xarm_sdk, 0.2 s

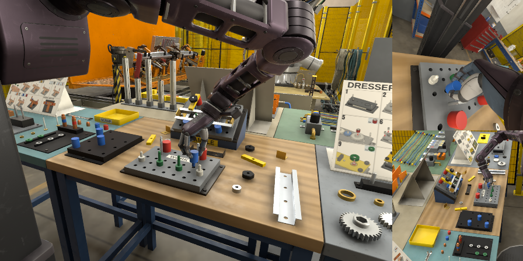R 339 -191 71, -2 1 -100, -70 72 2, 18, tips 12 22 104, 20 51 106, 5 53 105, -9 36 47, -18 35 43. Base. Camera -230 -433 366, 87 36 -34, 39 -92 2
arm.set_servo_cartesian([339.2, -190.8, 70.6, 178.9, -0.3, -135.8])
arm.set_gripper_position(187)
arm.move_thumb(12.3, 22.0, 104.3)
arm.move_index(20.3, 51.3, 105.7)
arm.move_middle(4.8, 53.2, 104.9)
arm.move_ring(-8.9, 35.6, 46.7)
arm.move_little(-18.3, 35.0, 42.5)
base.move(0.0, 0.0, 0.0)

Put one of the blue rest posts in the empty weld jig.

arm.set_servo_cartesian([339.4, -190.8, 67.2, 179.0, -0.3, -135.8])
arm.set_gripper_position(30)
arm.move_thumb(14.4, 36.7, 100.2)
arm.move_index(18.7, 43.1, 103.2)
arm.move_middle(4.7, 47.6, 102.8)
arm.move_ring(-8.7, 35.5, 46.8)
arm.move_little(-17.9, 34.9, 42.5)
base.move(-0.1, -0.1, 0.0)
